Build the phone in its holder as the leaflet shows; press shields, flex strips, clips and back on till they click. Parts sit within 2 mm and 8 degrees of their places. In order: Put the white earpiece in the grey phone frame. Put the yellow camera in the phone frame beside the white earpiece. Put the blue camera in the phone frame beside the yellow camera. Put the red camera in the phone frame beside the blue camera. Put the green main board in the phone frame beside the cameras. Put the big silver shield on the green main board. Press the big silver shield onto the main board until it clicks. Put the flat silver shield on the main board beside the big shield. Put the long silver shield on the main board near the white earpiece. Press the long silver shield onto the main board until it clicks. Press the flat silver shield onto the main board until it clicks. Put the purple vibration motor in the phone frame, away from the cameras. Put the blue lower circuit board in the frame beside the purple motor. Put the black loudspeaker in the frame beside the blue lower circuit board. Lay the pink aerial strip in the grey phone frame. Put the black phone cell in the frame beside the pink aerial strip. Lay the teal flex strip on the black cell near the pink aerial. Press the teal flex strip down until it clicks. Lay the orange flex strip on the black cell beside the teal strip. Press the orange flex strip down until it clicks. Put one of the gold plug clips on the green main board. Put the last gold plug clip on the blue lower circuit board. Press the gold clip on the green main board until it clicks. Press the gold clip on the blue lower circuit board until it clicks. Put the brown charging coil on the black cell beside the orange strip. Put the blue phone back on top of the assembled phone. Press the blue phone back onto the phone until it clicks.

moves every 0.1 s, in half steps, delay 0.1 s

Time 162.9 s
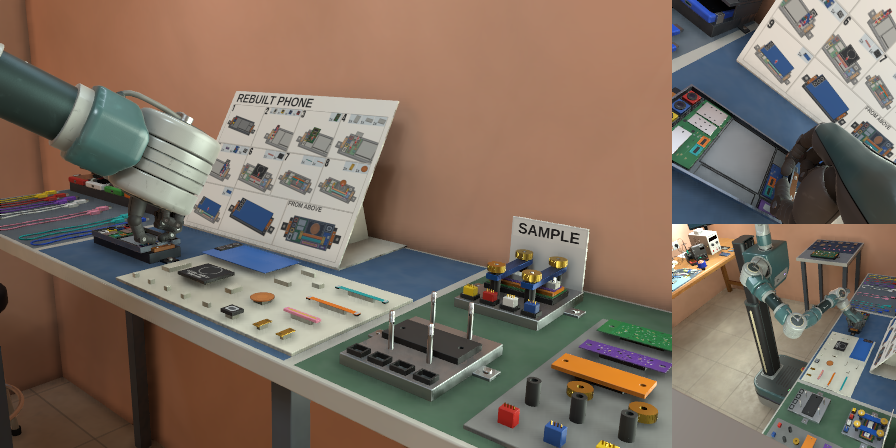C514 R425576515500600498570502572000t518535607i519555608m506545563r490543556l478542551e451525428

Rt500497500i500503500
Rt500499500i500504500m500499505r500498504l500498504
Rm500500506r500499504l500499503
Rt500501500m500500506r500498507l501498506
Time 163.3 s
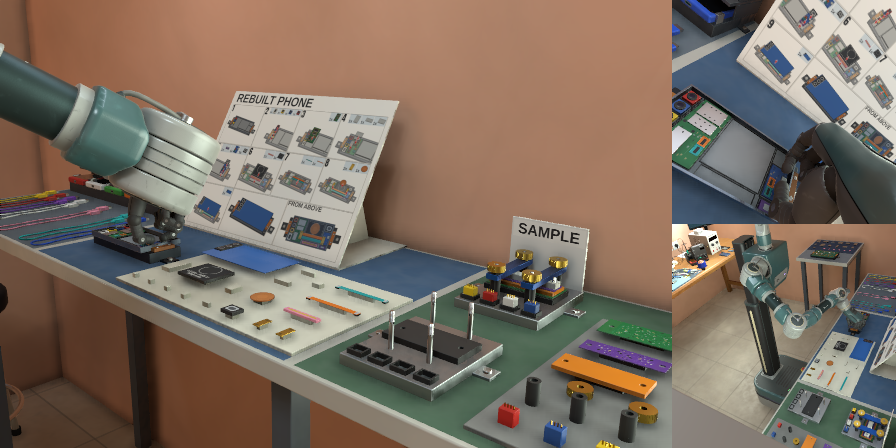C514 R425575515500600498570502572003t518533607i519559608m507544566r490542558l478541553e451525428

R496498499m500500506
R496494499m500499505r500500503l500500503
R498486499r500500502l500500502
R499476498r500500502l500500502
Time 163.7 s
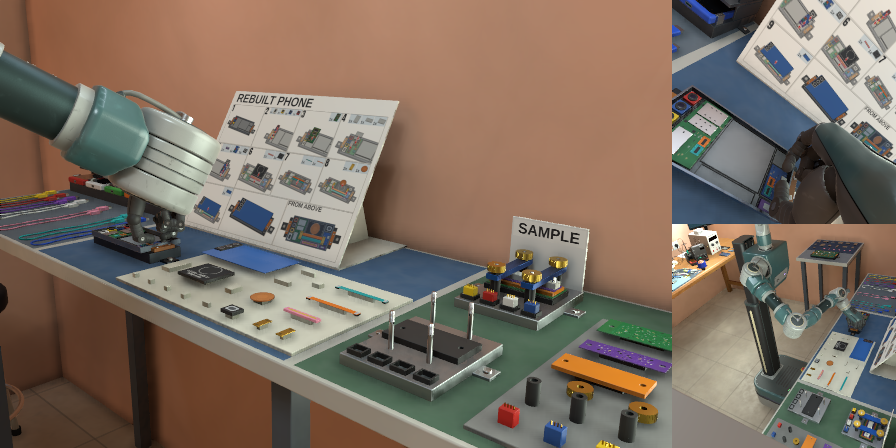C514 R424575515500600498570502572003t518534607i519560608m507544573r490541563l478540557e451525428

R499472496m500500501
R500474492r500500502
R500482492
R499490496
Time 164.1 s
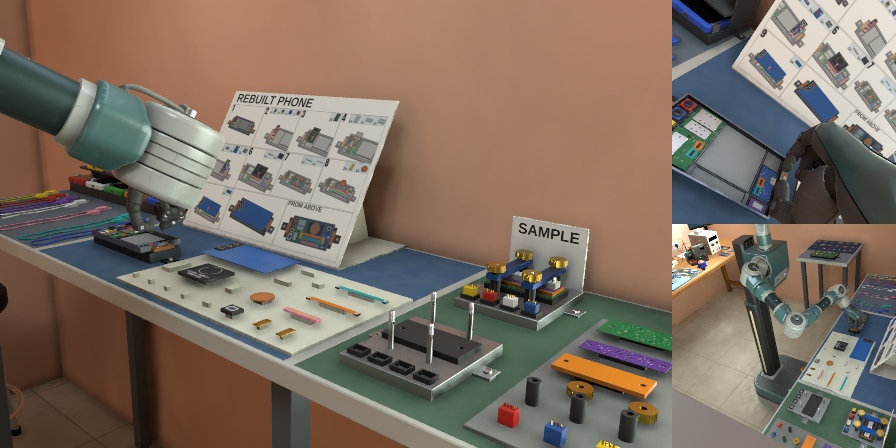C514 R425570515500600498570502572003t518534607i519560608m507544574r490541565l478540559e452523427

hold
hold
hold
R511492478500484500500t500494500i499506500
R526486456500466500500t499491501i498508500
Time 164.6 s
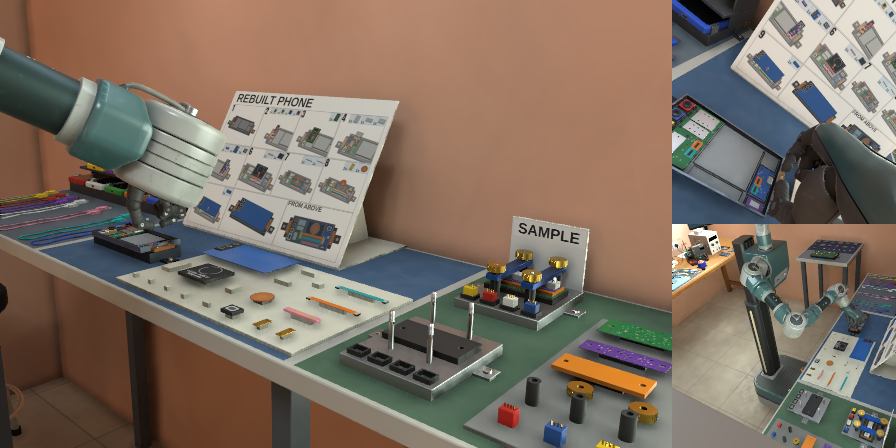C514 R425569514500600498570502572003t518534607i519560608m507544574r490541566l478540559e453522427

R544488430500452500500e557464394
R552494415502442501500t499497500e556454369
R555498408502436501500i500501500
R555498408500436500500t500500499
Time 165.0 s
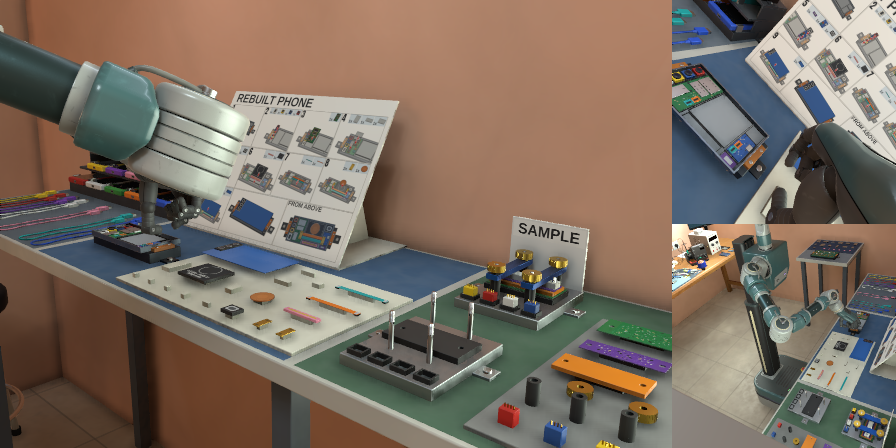C514 R434567501500600498543502590015t517526607i517568608m507544574r490541566l478540559e463516406

R555500408500436500500
R556502410499436502500
R553504414499440502500e501440406
R551504421501446502500e495452425
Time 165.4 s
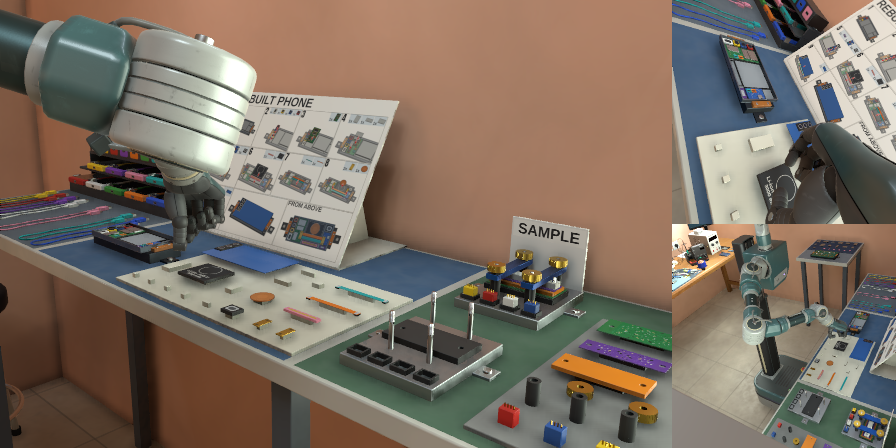C514 R445567481501600498497502600015t517526606i517568608m507544574r490541566l478540559e467504379

R548506423500448500500e491470441
R549510421500446500500
R548508423500444500500
R546510424499446502500
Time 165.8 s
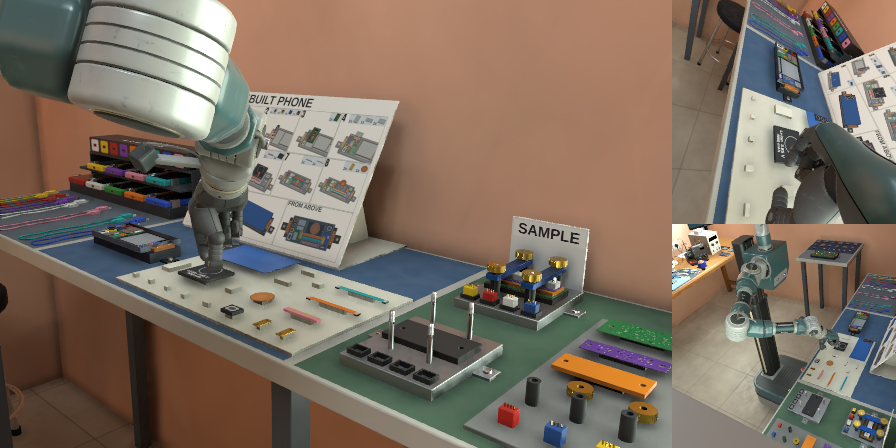C514 R456569464501600499459501591015t517526606i517568608m507544574r490541566l478540559e465497365

R539514432499450502500
R528518450500460500500
R515516469500474500500
R505510485500488500500
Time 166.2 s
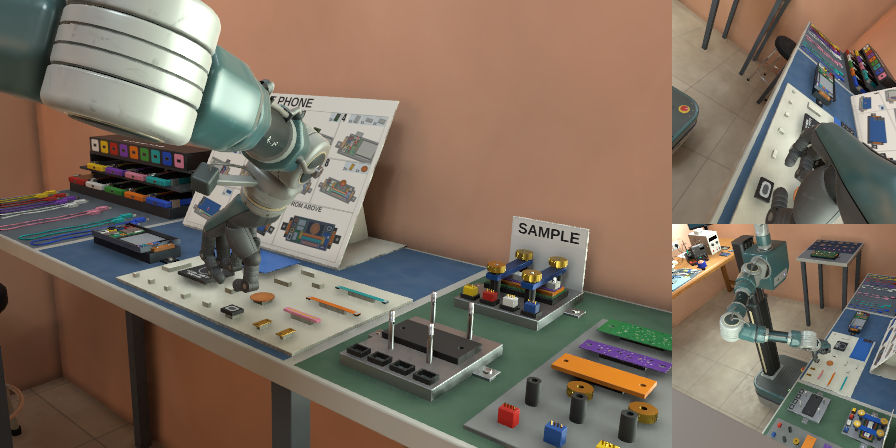C514 R465571449500600500430500572015t517526606i517568608m507544574r490541566l478540559e463497361

hold
hold
R494508500498498499500
R491518502
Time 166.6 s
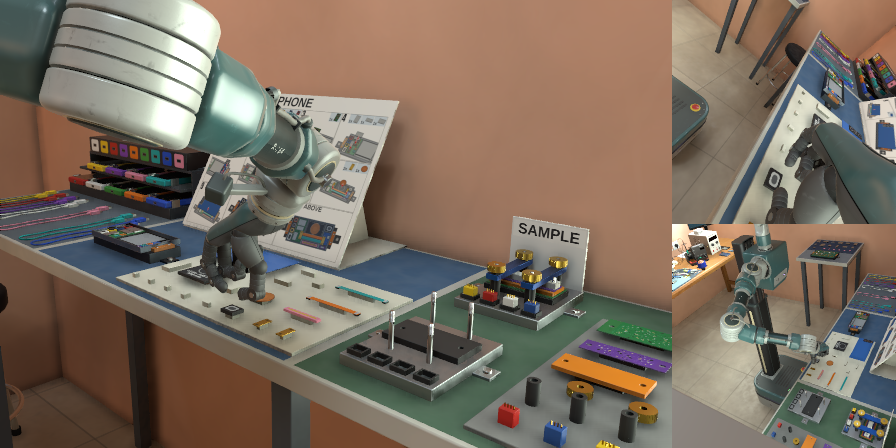C514 R466573447500600500426500568015t517526606i517568608m507544574r490541566l478540559e463498361

R494520500498498499500
R496518499
R496514499
R498508499
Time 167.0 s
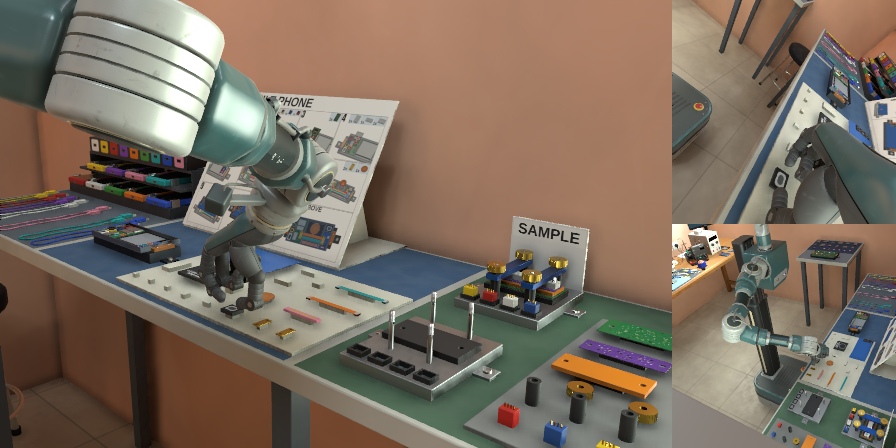C514 R465577447500600499425501567015t517526606i517568608m507544574r490541566l478540559e464499362

R498502501
hold
hold
hold
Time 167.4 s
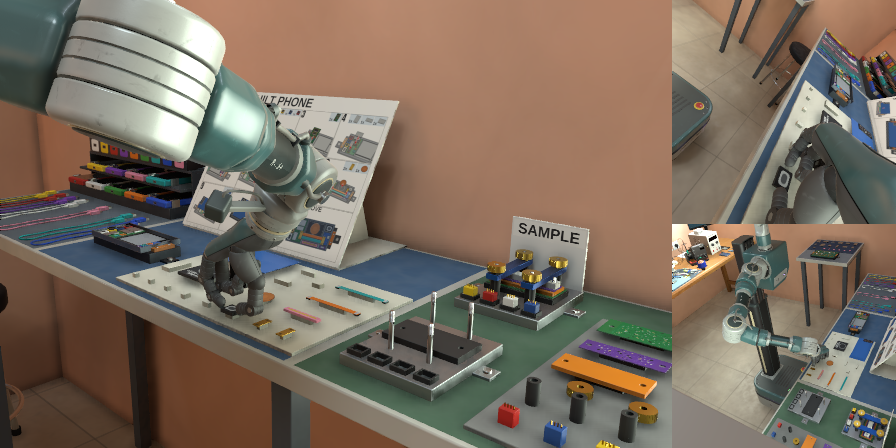C514 R465578447500600499425501567015t517526606i517568608m507544574r490541566l478540559e464500363

Rt501505500i501495500
hold
Ri500495500
Rt500501500
Rt500500499i500498499r500500499
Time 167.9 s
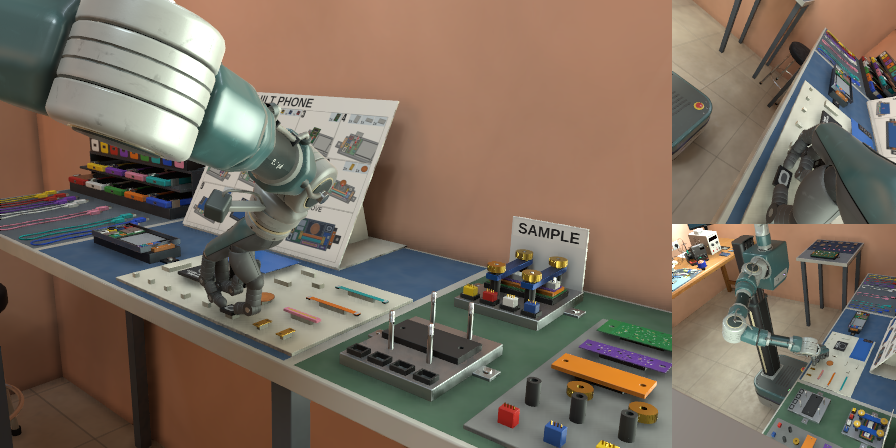C514 R465578447500600499425501567010t518529607i518564608m507544574r490541566l478540559e464500363

Rt500502498i501495498m500500497r500500497l501500498
Rt500505497i501494497
Rm500500497r500500497l501500497
R498496499t500506497i501492497m500500497r500500497
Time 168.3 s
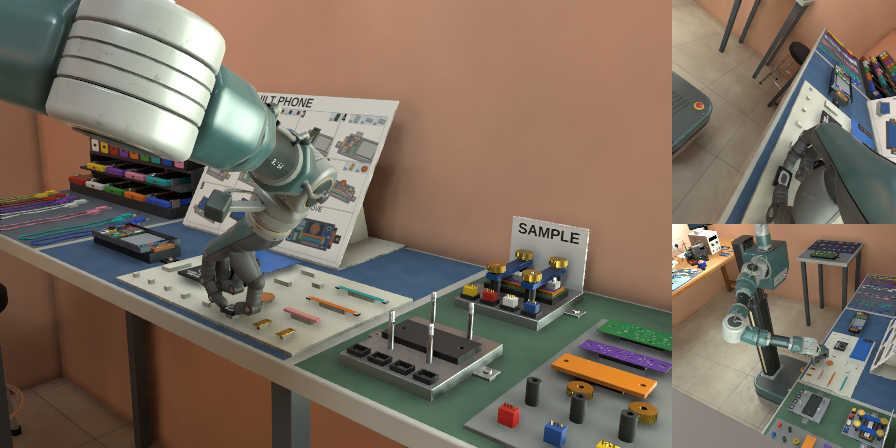C514 R465578447500600499425501567010t518529606i518564608m507544572r490541564l479540557e464500363

R498492499m500500497r500500497l500500498
R498486499m500500497r500500497l500500498
R496480499
R496476499m500500497r500500497l500501498
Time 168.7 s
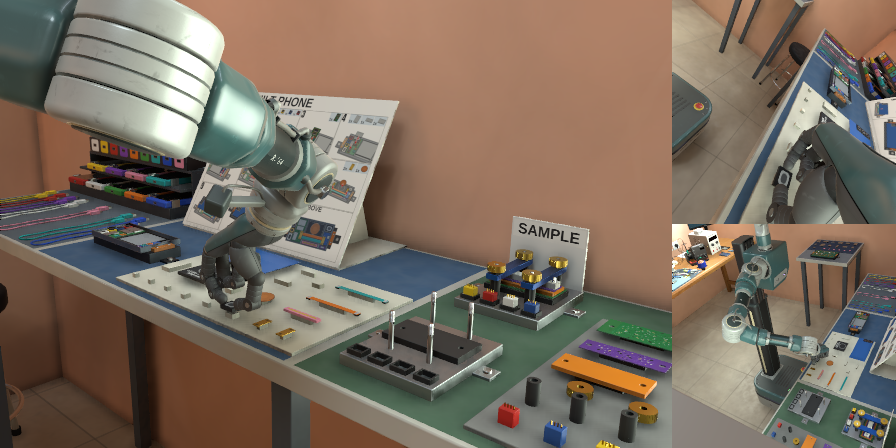C514 R465576447500600499425501567010t518529607i518564608m507544568r490540560l479540555e464499362

R498474499
R498480499m500500497r500501497l500501498
R498490501
Rm500501498l500501498
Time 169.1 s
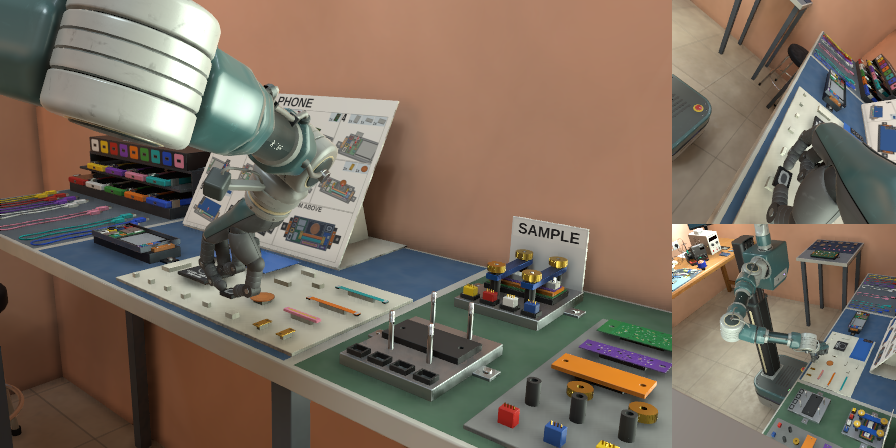C514 R465572447500600499425501567010t518529607i518564608m507544565r490541557l479541552e463498361

Rr499501499
hold
R490492514e504494507
R475478541499500498500
R457474573497500495500
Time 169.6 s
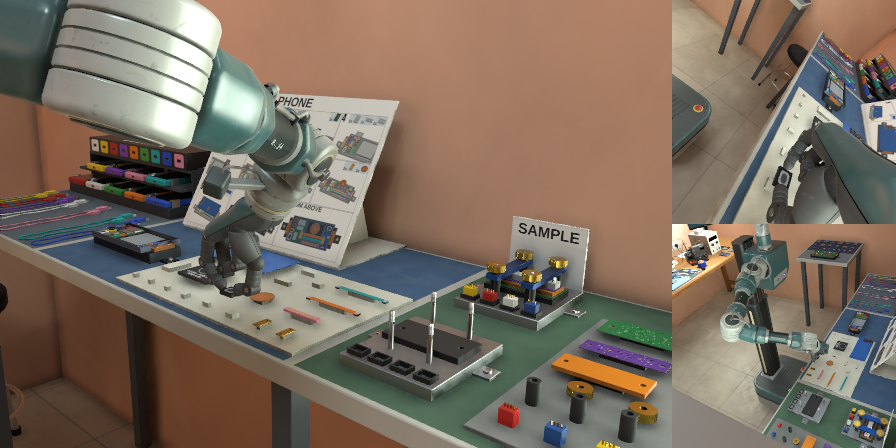C514 R465571448500600499426501567010t518529607i518564608m507545563r490542556l478542551e464497362

R442480602495500494500
R433486618494500492500e521512604
R432490622494500492500e516508615
R433492620496502493500e506510619
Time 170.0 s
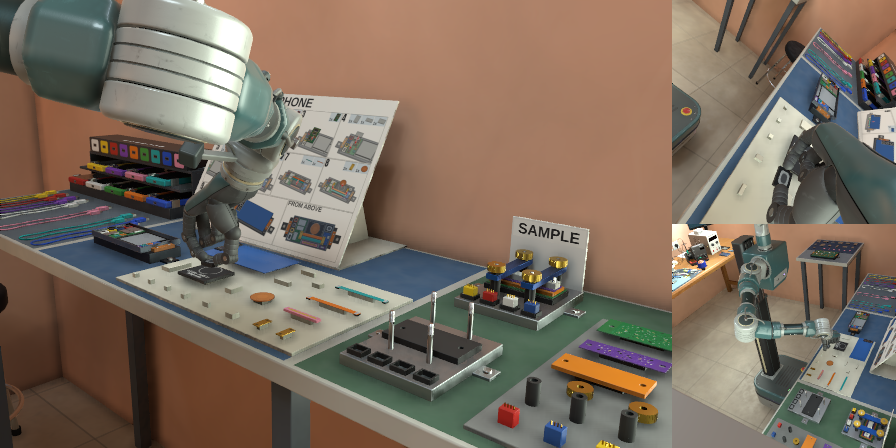C514 R455567468504600495425506566010t518529607i518564608m507545563r490542556l478542551e468499378

R432496617495502494500e497508622
R432500617495500494500e486506630
R433504620496500493500e475504632
R437506615496500493500e465506625
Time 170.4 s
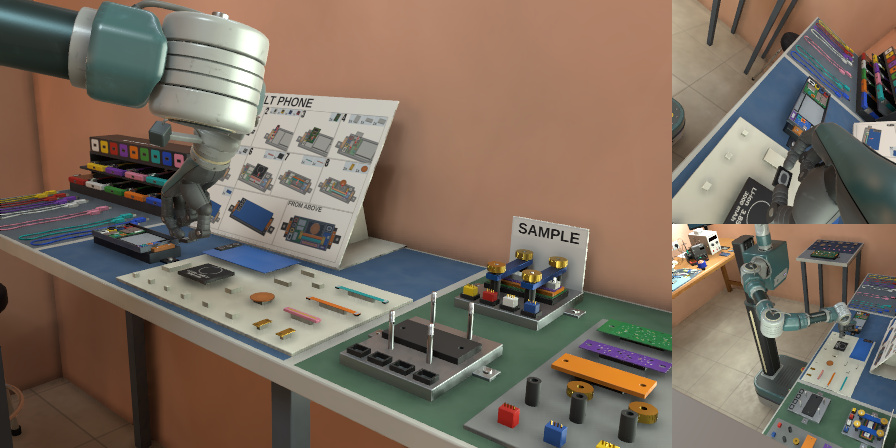C514 R441567494508599491426512566010t518529607i518564608m507545563r490542556l478542551e468501406

R440510603497500495500e458506613
R452516584499500496500
R465524561499500496500
R478524533
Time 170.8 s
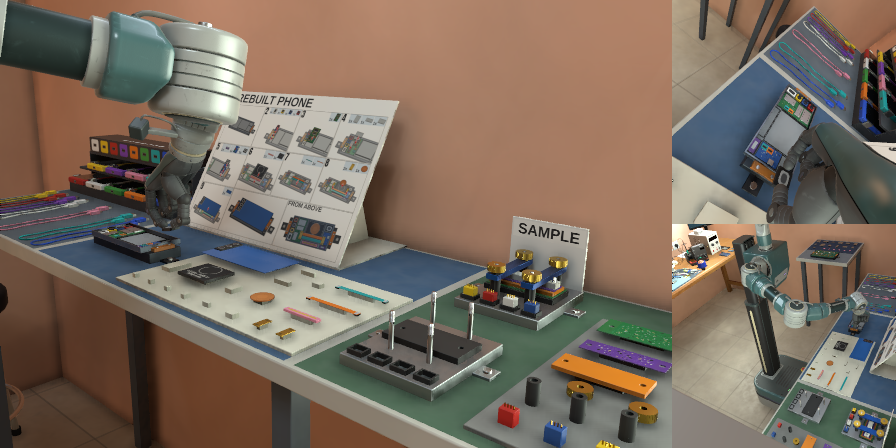C514 R430569516512599488427517566010t518529607i518564609m507545563r490542556l478542551e460502430

R490512514501500498500
hold
hold
hold
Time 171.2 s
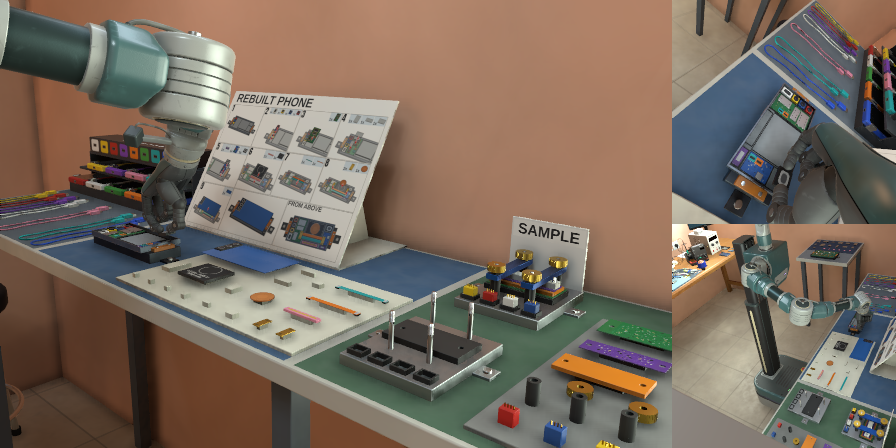C514 R427572521514598487427519566010t518529607i518564609m507545563r490542556l478542551e456504435

R498502499
R498508499498502501500
R498510499
R498510499
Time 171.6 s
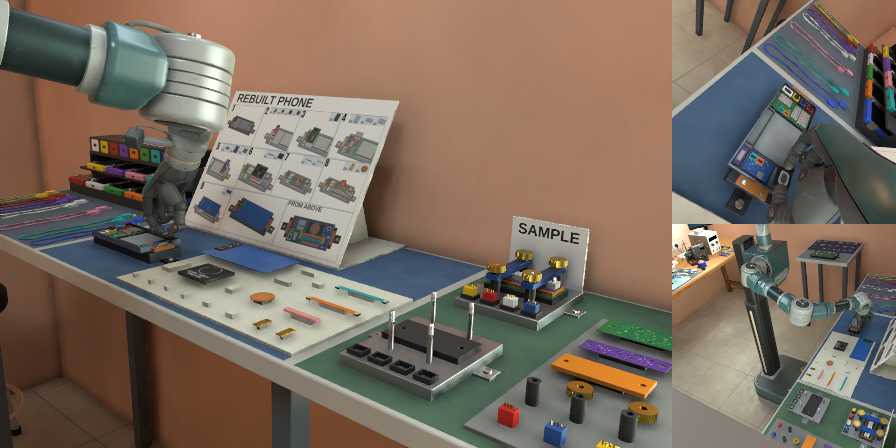C514 R427574521513598486428519566010t518529607i518564609m507545563r490542556l478542551e456504435

R496508499
R496506499
hold
hold
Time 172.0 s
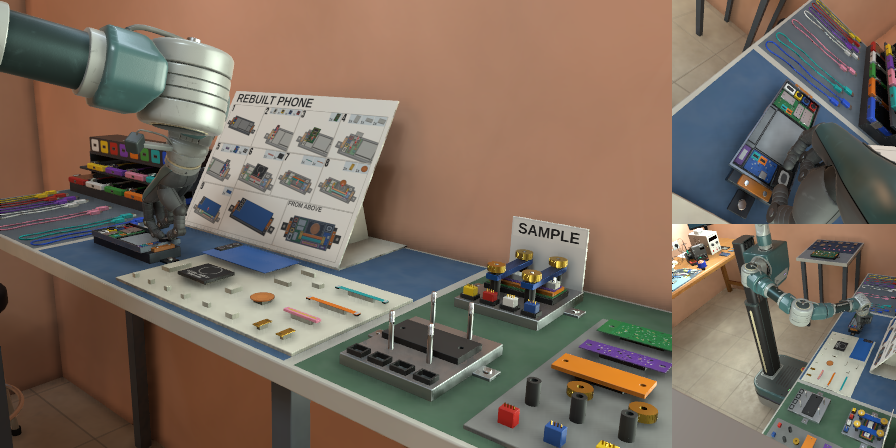C514 R427575521513598486428519566010t518529607i518564609m507545563r490542556l478542551e456505436

hold
Rt500503499i501496498r500501500
Rt500500501i500499500r500500499
Rt500499500i500501500r500499500
Rt500498500i500502500r500499500
Rt500497499i500503500
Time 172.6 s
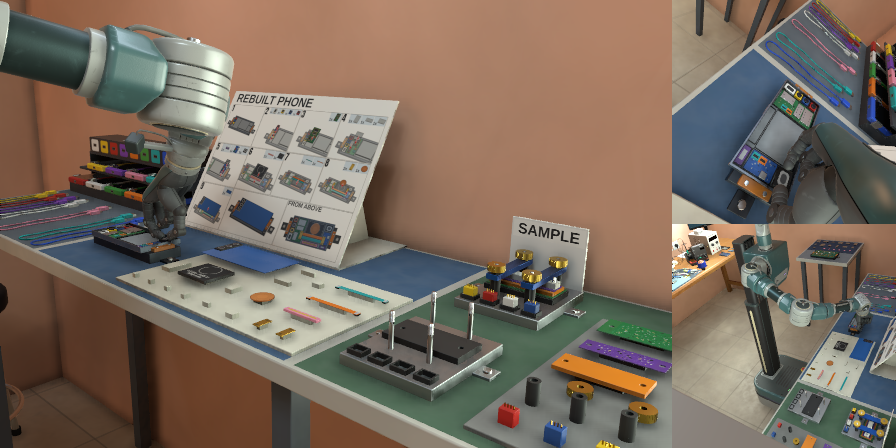C514 R427575521513598486428519566010t518529607i518563609m507545563r490542556l478542551e456505436

Rt500498500i500503500m500499505r500498502l500499504
Rm500500506r500499506l500499503
Ri500501499m500500506r500499505l501498506
R498498499m500500506l500499503
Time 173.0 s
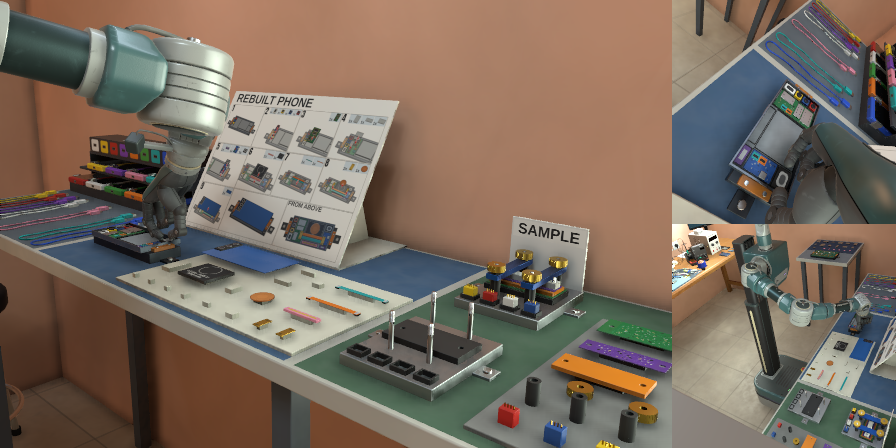C514 R427575521513598486428519566014t518526607i518567609m507544567r490540559l478541553e456505436

R498494499r500501504l500500503
R498484501t500501500m500499503l500500502
R498476501r500501503
R499472504m500500501r500500502
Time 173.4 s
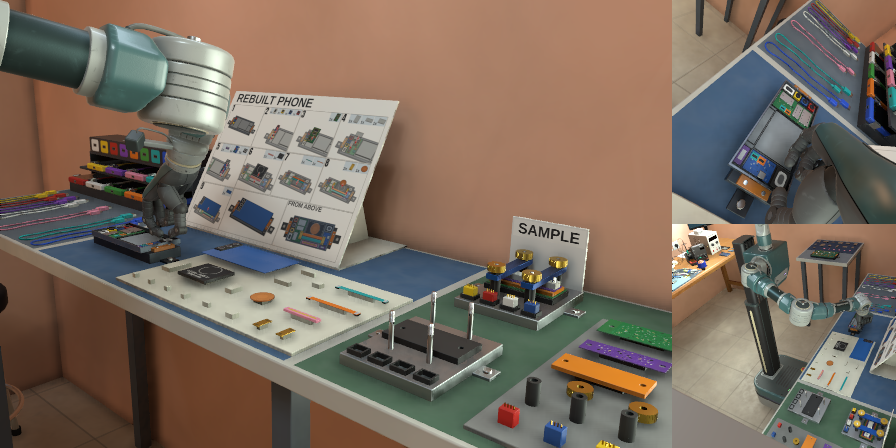C514 R427574521513598486428519566014t518526607i518567608m507544573r490540564l478540557e456505436

R502476507l501500501
R502482509
hold
Rl500499501
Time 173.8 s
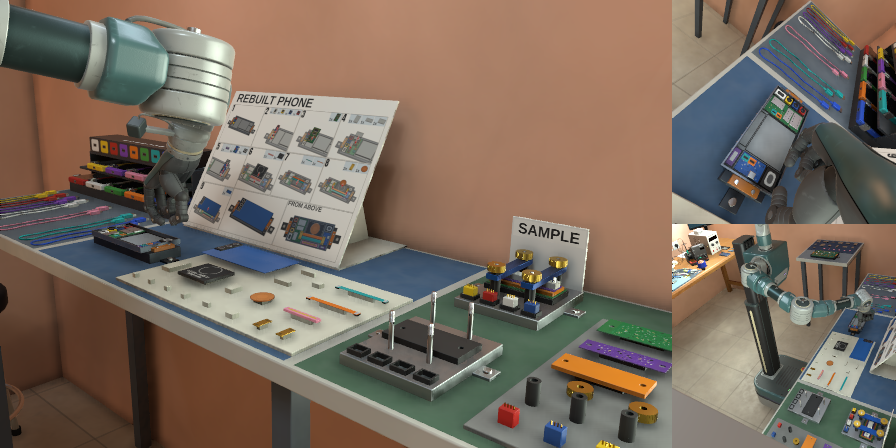C514 R428569522513598486428519566014t518527607i518567608m507544574r490540566l479540559e456502436

hold
hold
R516492475502512501500t500505499i500495500
R538486451503528503500e540484437
R560488424505542504500t500504500
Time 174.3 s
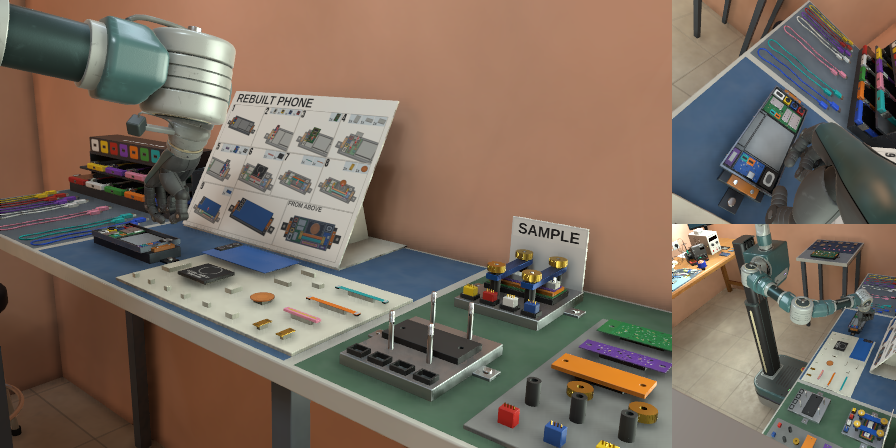C514 R429568521512598486430518569012t518528607i518566608m507544574r490540566l479539560e457502434

R571494409505550504500i501497500
R577498402505554504500i500498500
R577498402506554502500i500499500
R575502401506554502500t500501499i500497499m500500499r500500499l500501499e517488374
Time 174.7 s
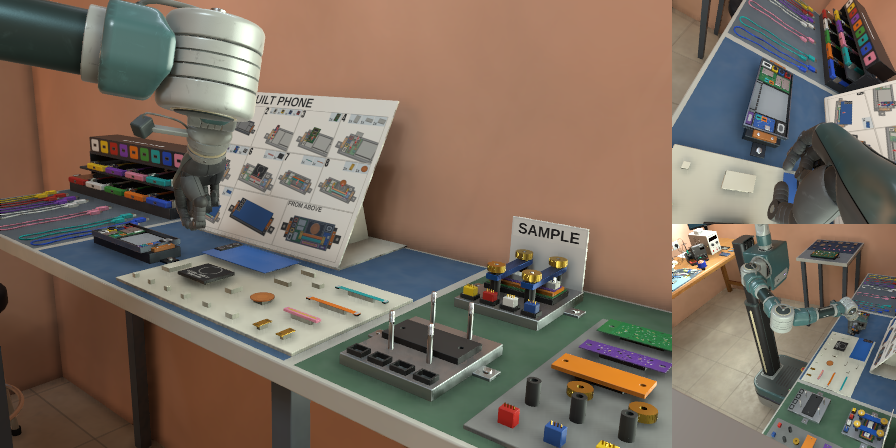C514 R444567502505599487457514589005t518532607i518561608m507544574r490540566l479539560e467499409

R575502401504554501500t500501500i500499500m499500500r500500501l500501500e507484379
R575504401504554501500t500501499i500498499r500499500e498486382
R575506401506554500500t500501500i500501500m500500501r500500501
R577506402507554498500
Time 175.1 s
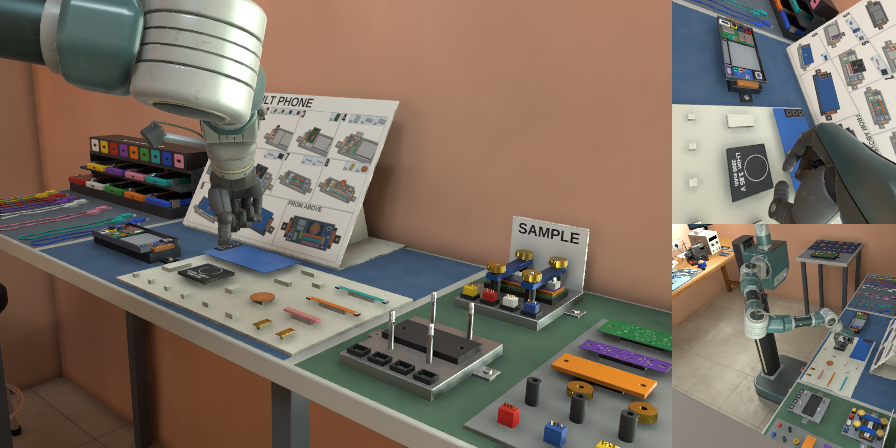C514 R460567481500600491496509599004t518533606i518560607m506544574r490540566l478540560e469496383

R577506402505554497500i500501501l501499500
R576508400504554499500
R575510401505552497500
R569512410505548497500t500499500
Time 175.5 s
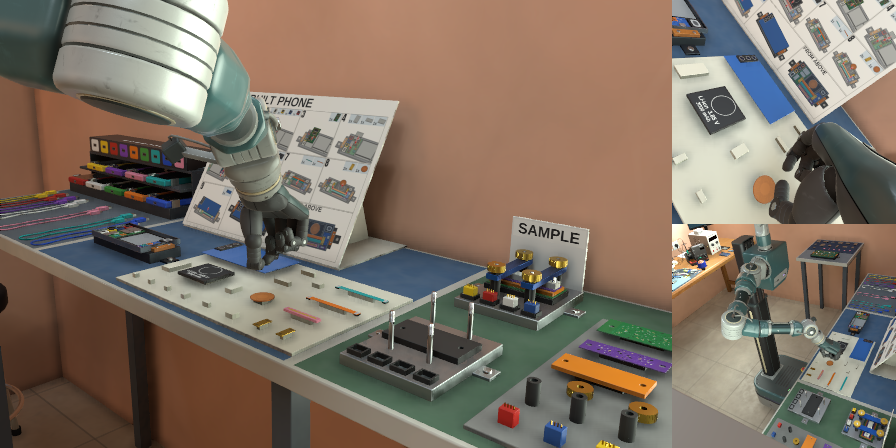C514 R477569460498600496535505593003t518534606i518561608m506544574r490540567l479539560e464494361

R560514420503544497500
R546514438501536496500
R531516459501526496500
R514512481
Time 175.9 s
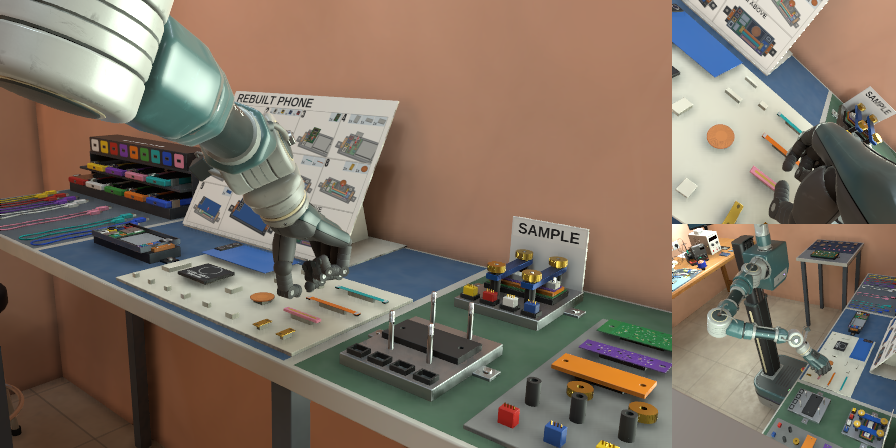C514 R490572443499600499563501578004t518533606i518561608m506544574r490540567l479539560e458492349

R502504494500504500500
hold
hold
hold
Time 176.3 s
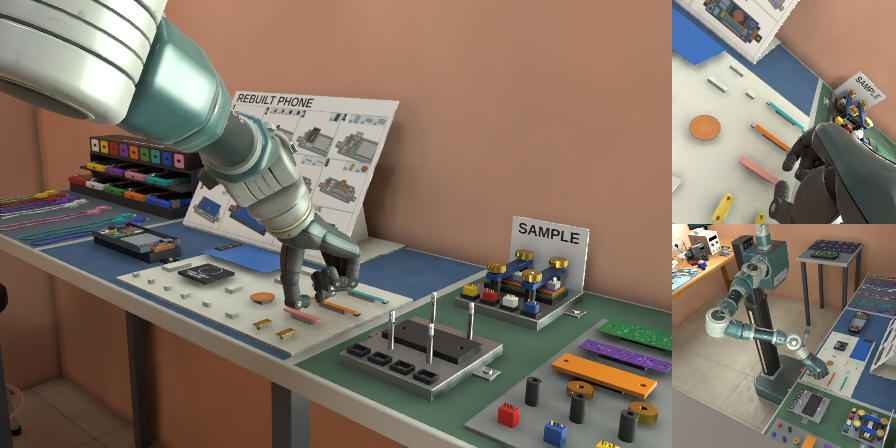C514 R492573440500600500568501574004t518533606i518561608m506544574r490540567l479539560e458492348

R498498499
R498504501
R496514505
R496520505500498500500
R499518504
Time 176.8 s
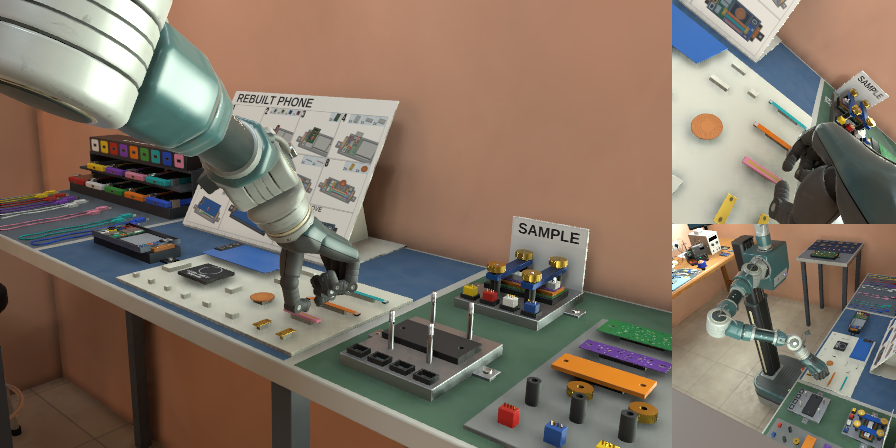C514 R492575441500600499567501574004t518533606i518561608m506544574r490540567l479539560e458493349

R498514501
R496510501e504498507
R498506499
hold
